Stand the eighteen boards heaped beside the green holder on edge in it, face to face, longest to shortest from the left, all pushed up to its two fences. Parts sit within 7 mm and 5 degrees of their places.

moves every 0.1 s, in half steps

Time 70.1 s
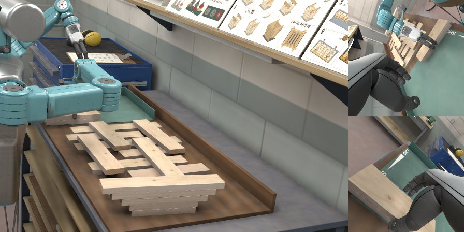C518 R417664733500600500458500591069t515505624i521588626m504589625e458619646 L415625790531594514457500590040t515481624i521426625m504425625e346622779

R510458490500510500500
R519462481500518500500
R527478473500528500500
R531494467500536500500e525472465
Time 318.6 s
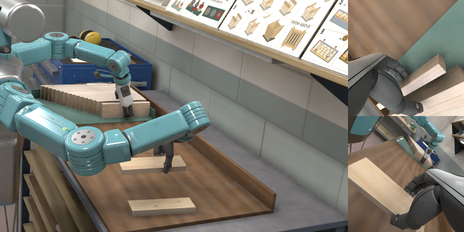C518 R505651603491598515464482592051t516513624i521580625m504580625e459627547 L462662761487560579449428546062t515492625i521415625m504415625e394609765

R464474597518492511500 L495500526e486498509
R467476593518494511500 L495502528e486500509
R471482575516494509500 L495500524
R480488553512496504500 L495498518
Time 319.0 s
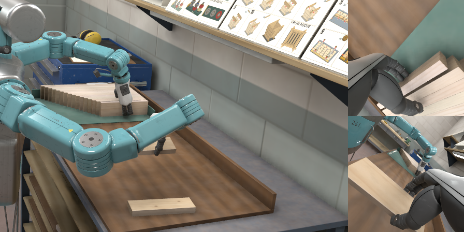C518 R497646622483595526462469587051t516513624i521580625m504580625e463629552 L461662767487560579449428546062t515492625i521415625m504415625e392609767

R489492528506498502500
Rt502540488i499475494m501485496 L500500504
L500500502500500500500
hold
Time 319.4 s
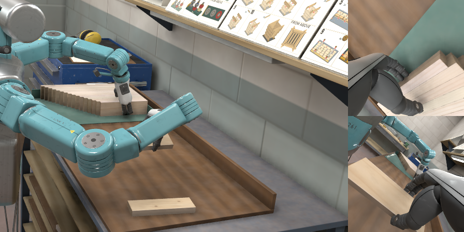C518 R496645626482594529461467586051t515513624i521580625m504580625e464630553 L461662768487560579449428547063t515492625i521414625m504414625e391609767

L500502502i500501500
R500500500 L500490492498500498500t500495500i500500499m500501500
L499472474494500496500t500490500i500499500m501500500
L497458460486502491500t500489500i500499500m500499500
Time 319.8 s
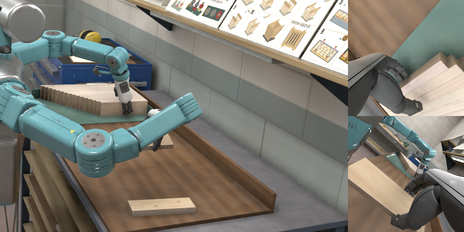C518 R496645626482594529461467586051t515513624i521580625m504580625e464630553 L461660766488562578448430548059t515488625i521414625m504415625e391608768

L492456456479502485500t500499500i500505501m500503500
L486456457473502481500t500501500i500503500m500502500
L484454457471502479500t500498500i500507500m500508500
R498498508502500502500 L484454455469502477500m500505500
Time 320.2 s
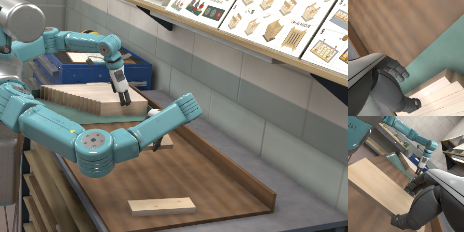C518 R496645626482594529461467586051t515513624i521580625m504580625e464630553 L459651756499576565441447561052t515485625i521418625m504417625e384606771

R493494520504498502500 L484456455469502477500i500505500m500505500
R484490543508496504500 L484458457469502479500i500505500m500505500
R475482569512494506500e515506527 L486458455469502479500t500497499i500503500m500502500e459498515
R469478587516494509500e519508537 L486460455469504479500t500489498i500507499m500504499
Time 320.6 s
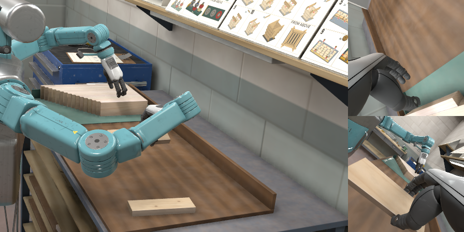C518 R493643635478592533460461583051t515513624i521580625m504580625e466631557 L456642745513588546435472571042t515481625i521424625m504424625e375606775

R464476595518492509500e522512547 L486460455469504477500t500498500i500502500m500501500
R462476599518492511500e522518553 L486460453469502477500t500503500m500501500
R464476599518492511500e522518559 L486462453469502479500
R464476599520492509500e520518563 L488460454469504479500i500499500
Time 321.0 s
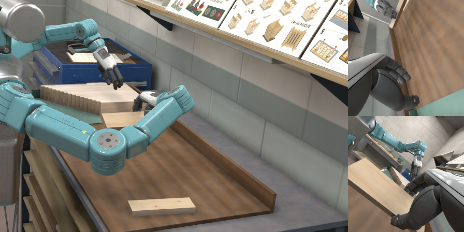C518 R485638656470585543459448575051t514513624i521580625m504580625e471634568 L453633734529592525434500575039t515480624i521426625m504425625e367608777

R464476599520492509500t504541488e516518565 L488460454469504477500
R464476599520494511500e515516571 L488462452469502477500
R464476599518494511500e511516574 L488462452469502479500
R462476599518492509500e507514578 L490462450469504479500
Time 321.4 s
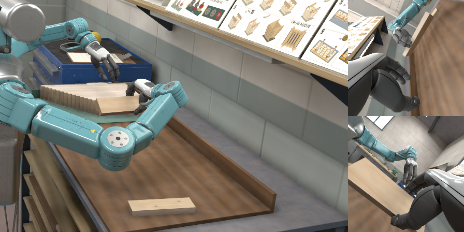C518 R477632678461576552459436564051t515513624i521580625m504580625e474638583 L451625723545589504438528573040t515481624i521426625m504425625e360610779

R462476601520492509500e503512582 L490462450469504477500
R464478599520492511500 L490464450469504477500
R467480593518494511500 L490466452471502479500
R471482577514496507500 L493472460475502483500
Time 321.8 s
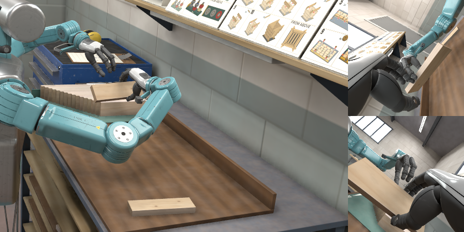C518 R469627699453566559460425553051t515513624i521580625m504580625e474640602 L450616712558580484446553566040t515481624i521426625m504425625e356612779

R480486553510496504500 L495480472482502487500
R491492530506498502500 L499488484490502492500
R496496512 L500496492
R500498502502502500500
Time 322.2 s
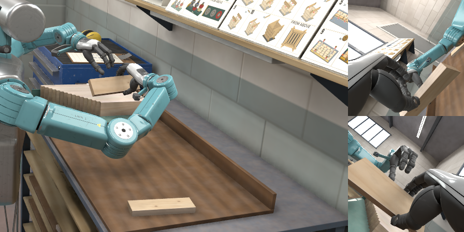C518 R466625707450562561461422548051t515513624i521580625m504580625e473640609 L449613707563574477450562561040t515481624i521426625m504425625e356613779

hold
hold
L504508496t500498500i500503500m500503500
Rt505541488 L508520490t500496500i500505500m500505500
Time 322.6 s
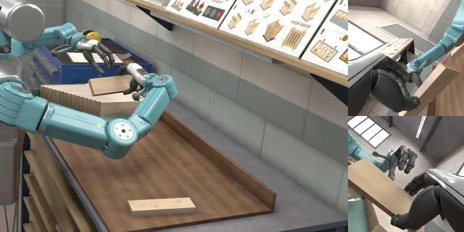C518 R466625707451562562461421548051t515513624i521580625m504580625e472641609 L450614707563574477450562561040t515481624i521426625m504426625e356613779

L515534481502502498500t500496500m500505500
L519542475t500496500i500505500m500505500
L517538479t500497500i500505500m500505500
L513526486500502498500t500497500i500505500m500505500
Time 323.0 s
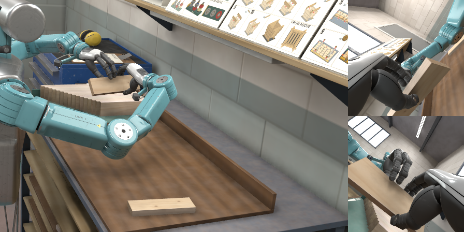C518 R466625707451562561461421548051t516513624i521580625m504580625e472641609 L453621703563574477452561562028t515476624i521433625m504432625e361616779

L506512492t500497500i500505500m500505500
Lt500497500i500505500m500505500
Lt500497500i500505500m500505500
Lt499496500i500505500m500505500
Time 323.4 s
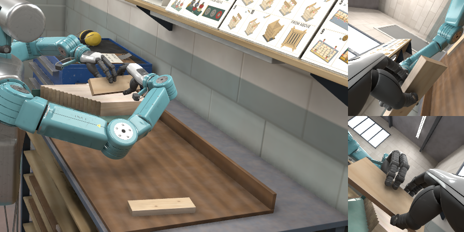C518 R466625707451562561461421548051t516513624i521580625m504580625e472641609 L454623702564573476453562563019t516473624i521439625m504438625e362617779

Lt499496500i500505500m500505500
Lt500496500i500505500m500505500
Lt500499500i500501500m500501500
Lt501493498i500504498m500502498
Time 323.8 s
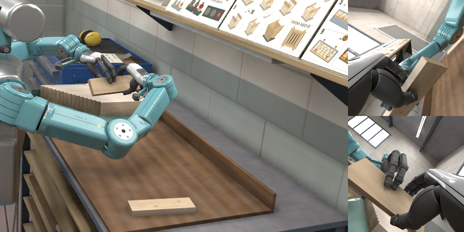C518 R466625707451562561461421548051t516513624i521580625m504580625e472641609 L454623702564573476453562563015t515472625i521442626m504442626e362617779

Lt501486496i499508497m500504498
Lt502482494i499511495m500505497
Rt502532493i500481497m500488498 Lt501484495
Rt501511499i500494499m500496499 Lt501483495i499512496m500507497
R500500498t500499500i500501500m500501500
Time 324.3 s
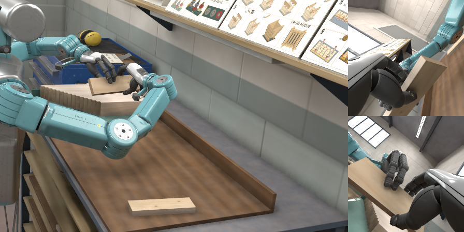C518 R466625707451562562461421548053t516512625i521580625m504581625e472641609 L454623702564573476453562563012t515469624i520443625m504442625e362617779

Rt500499500i500501500m500501500 Lm500506498
R504496494t500499500i500502500m500502500
R519484475498500500500t500499500i500502500m500502500e509484482
R538476449494502498500t500494500i500505500m500506500e513474464 L500500502
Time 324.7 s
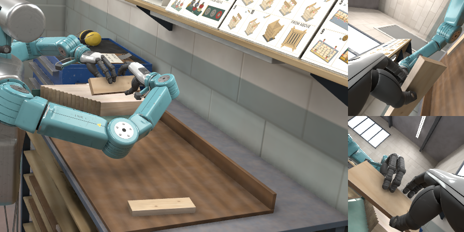C518 R469623703451562561461422549058t516510625i521583625m504583625e473640607 L454623702564573476453562563012t515470624i520443626m504442625e362617779

R545486422490504496500t500492500i500509500m500508500e514478440 L500502504502500502500
R544502406486506493500t500494500i500505500m500505500e511486424 L502510512506500504500
R542518399482508491500t500498500i500501500m500501500e505490416 L509524536512504508500
R538528399480508489500t500501500e499490416 L514538561520508513500
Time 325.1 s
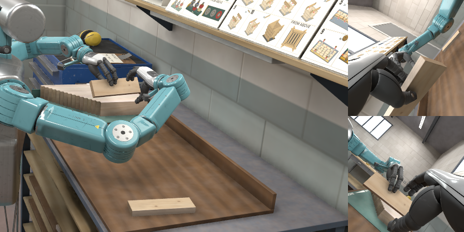C518 R478625683458571556460430559070t515504625i521589625m504589625e475636592 L455627707560577480451556567012t515470624i520443626m504442625e361617779

R534532399480508489500e493490418 L515550579525508515500
R532532399480508489500e489490422 L517556587527510517500
R532532399480506489500e485488425 L517560591527512519500
R534534399480506491500e483488431 L519562593529512519500
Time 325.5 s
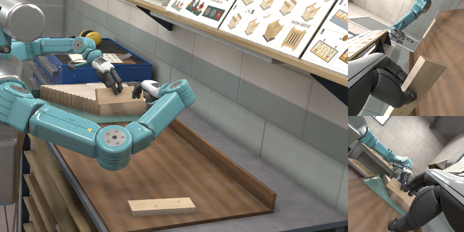C518 R485632661467581548459442570068t515505625i521588625m504588625e473634575 L458639726548587491451535580012t515470624i520443626m504442625e360618779

R534534401480508491500e480488435 L519560591531512519500
R534532401480508489500e478486439 L519560591531512519500
R534532399480508489500 L519560589529510519500
R534532399480508491500 L517556583527508517500
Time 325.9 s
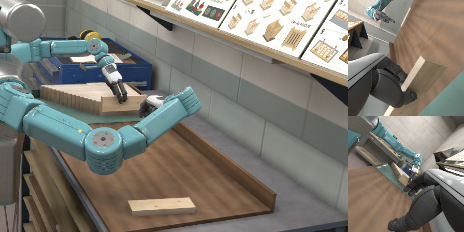C518 R493639639476589538460455580068t515505625i521588625m504588625e468631561 L462653746536593507455510589012t515470624i520443626m504442625e366619778

R534534401478508491500 L512542562522506513500
R534532401478508489500 L509526540514504509500
R534532401480508489500 L503512520508502504500
R534532399480508489500e477482463
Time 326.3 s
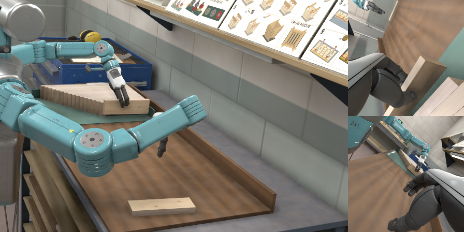C518 R500647617485595526463470588068t515505625i521588625m504588625e463629552 L463658754531594514458500591012t515470624i520443626m504442625e371620777

R534534401480508489500 L500500500
R534534401480510489500
R534534401480510489500
R534532401478508489500
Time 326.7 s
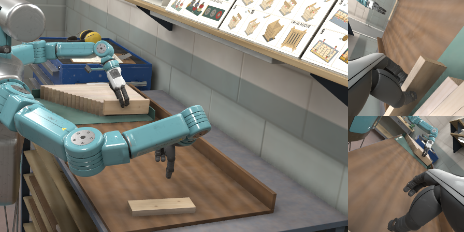C518 R508654595494599513467486593068t515505625i521588625m504588625e459627546 L463658754531594514457500590012t515470624i520443626m504442625e371620777

R532532405480508491500
R529530411482508491500
R522524433486506493500
R516514457490504496500
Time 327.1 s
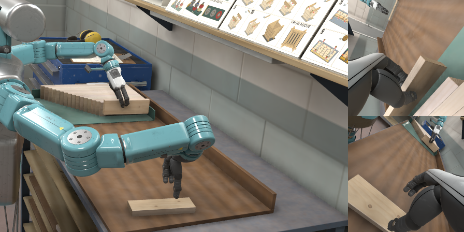C518 R514660578499600502472498596068t515505625i521588625m504588625e457626544 L463658754531594514457500590012t515470624i520443626m504442625e371620777

R509506480
R502502494496500498500
hold
hold
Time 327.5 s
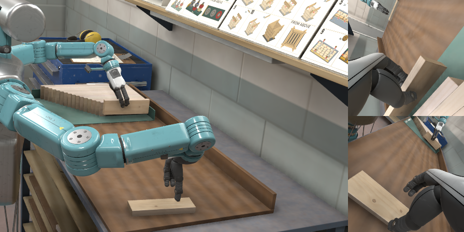C518 R514660577500600500472500596068t515505625i521588625m504588626e457626544 L463658754531594514457500590012t515470624i520443626m504442625e371620777

hold
R502530500 L502510502500500498500
R502556500502498500500 L504522506498502496500
R502556500 L506526508
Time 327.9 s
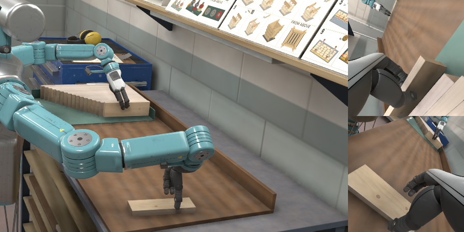C518 R514668577500600500471500596068t515505625i521588625m504588626e457627544 L463661755532594513458501591012t515470624i520443626m504442625e370621777

R500536500 L510520508498500496500
R500518500e498498498 L512514508
L512506506
hold
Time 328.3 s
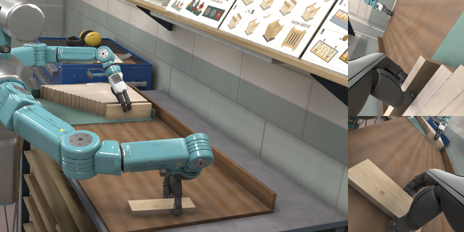C518 R515671577500600501471500596068t515505625i521588625m504588626e457628544 L465663756534593513458503591012t515470624i520443626m504442625e372623777

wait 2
R500502500t500504500i500496500m500495500 L502498504t500492498i500506498m500503499
L502496506502500500500t499500500i500500501m500501500
R500502500i500495500m500495500 L502494502510496504500t500501500i500499500m500499500
Rt499504500i500495500m500495500 L504494498520492509500t500501500i500499500m500498500e516472497
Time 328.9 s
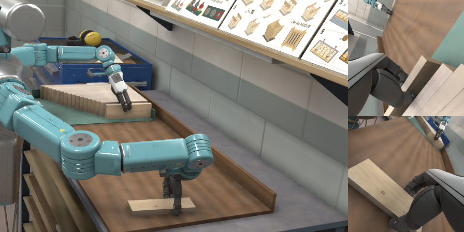C518 R514671577500600500471500596061t516508625i521584625m504584626e456628544 L466662757532593516457499590015t515471624i520442627m504441626e372622776

Ri500495500m500495500 L504494494528488513500t500502499i500498499m500498499
Rt500504500i500495500m500495500 L504492492531486515500t500502500i500497500m500497500
Rt500499500i500495500m500500499 L506492490533486517500t500508500i500488499m500490500
Rt501513499i500492499m500496499 L506492490533486517500t500513500i500484499m500485500
